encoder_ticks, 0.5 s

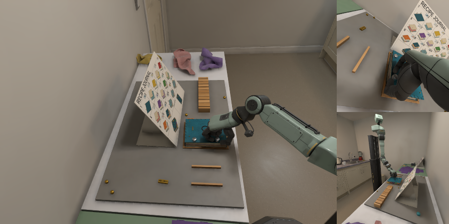R joints 51 -4 98 26 -64 -44, 428 -282 44, 3 -1 -100, 97 -23 3, 12, tips 27 34 129, 23 78 130, 8 52 90, -13 49 80. Torso joints 831. Base. Camera 500 372 817, 15 -73 -67, -99 -12 -8
2634,1999,3160,2338,1321,1551,12,27,34,129,23,78,130,8,52,90,-13,49,80,831,0,0,2048

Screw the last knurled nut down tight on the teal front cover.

2685,2148,2988,2484,1050,1077,9,15,36,126,23,78,130,8,52,90,-13,49,79,831,0,0,2048
